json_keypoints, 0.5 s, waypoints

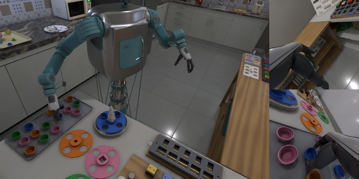R 77 -523 871, 0 0 -100, 94 -35 0, 26, tips 15 18 125, 15 74 126, 6 44 74. L 360 283 1053, 0 0 -100, -100 0 0, 96, tips 15 12 123, 21 -106 124, 4 -106 125. Base. Camera 842 -706 1632, -54 58 -61, 69 72 8
{"right": {"points": [76.4, -522.7, 990.6, 55.1, -514.4, 870.6, 98.0, -530.7, 870.6], "thumb": [14.8, 18.0, 124.6], "index": [15.2, 74.2, 125.6], "middle": [6.3, 43.5, 73.7]}, "left": {"points": [360.0, 282.8, 1173.0, 302.0, 282.8, 1053.0, 418.0, 282.8, 1053.0], "thumb": [15.1, 12.0, 123.1], "index": [21.2, -105.7, 124.2], "middle": [4.1, -106.2, 125.3]}, "base": [0.0, 0.0, 0.000]}

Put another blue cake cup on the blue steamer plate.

{"right": {"points": [123.8, -493.0, 1025.5, 110.3, -487.6, 905.5, 137.6, -498.0, 905.5], "thumb": [16.0, 30.8, 122.4], "index": [16.5, 61.6, 123.4], "middle": [6.3, 43.6, 68.5]}, "base": [0.1, 0.1, 0.000]}
